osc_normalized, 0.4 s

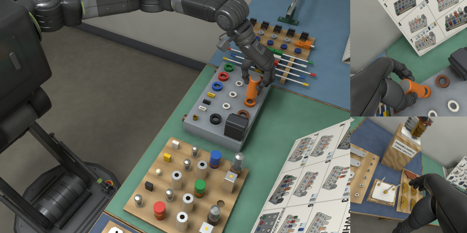R 443 -352 248, 0 0 -100, 98 -19 0, 96, tips 15 -12 123, 21 106 124, 4 106 125, -13 107 122, -28 104 102. L 595 451 133, 0 0 -100, -100 -9 0, 25, tips 15 -26 124, 24 -64 125, 6 -68 125, -10 -43 56, -22 -42 51. Base. Camera 773 -259 807, -35 54 -77, 84 54 -1

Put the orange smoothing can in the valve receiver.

[0.000, 0.000, 0.000, 0.000, 0.000, 0.000, -1.00, 0.000, 0.000, 0.000, 0.000, 0.000, 0.000, 0.000, 0.000, 0.000, 0.000, 0.000, 0.000, 0.000, 0.000, 0.000, -0.001, -0.002, -0.009, -0.012, -0.005, 0.000, 0.79, 0.000, 0.000, 0.000, 0.000, 0.000, 0.000, 0.000, 0.000, 0.000, 0.000, 0.000, 0.000, 0.000, 0.000, 0.000, 0.000, 0.000, 0.000]
